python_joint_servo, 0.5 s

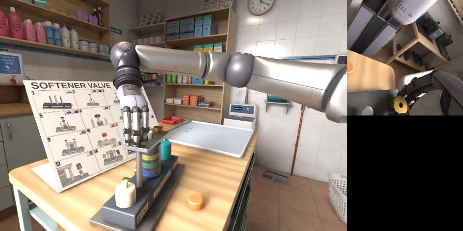R joints 104 32 82 75 -41 -98 -96, 468 -58 151, 0 0 -100, -79 62 0, 22, tips 13 22 105, 18 57 106, 3 57 106, -11 56 102. Torso joints 725. Base. Camera 232 201 271, 50 -85 -19, -86 -51 3
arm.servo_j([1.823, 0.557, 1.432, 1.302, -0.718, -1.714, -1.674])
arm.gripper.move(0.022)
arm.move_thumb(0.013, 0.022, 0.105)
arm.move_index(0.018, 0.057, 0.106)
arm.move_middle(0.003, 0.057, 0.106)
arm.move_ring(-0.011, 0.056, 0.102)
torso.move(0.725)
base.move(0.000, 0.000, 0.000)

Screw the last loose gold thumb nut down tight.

arm.servo_j([1.824, 0.554, 1.428, 1.301, -0.720, -1.716, -1.674])
arm.gripper.move(0.004)
arm.move_thumb(0.014, 0.035, 0.101)
arm.move_index(0.017, 0.049, 0.104)
arm.move_middle(0.003, 0.053, 0.104)
arm.move_ring(-0.011, 0.049, 0.102)
